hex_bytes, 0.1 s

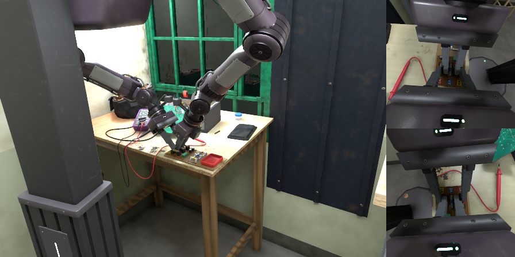R -75 472 1014, -41 86 30, 59 0 81, 17. L -84 465 1024, 53 76 -39, -59 0 -81, 46. Base. Camera 509, -2 37 93, 100 5 0

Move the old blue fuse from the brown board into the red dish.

7FC80D7FD800800800D8A800800800800800800953800800800
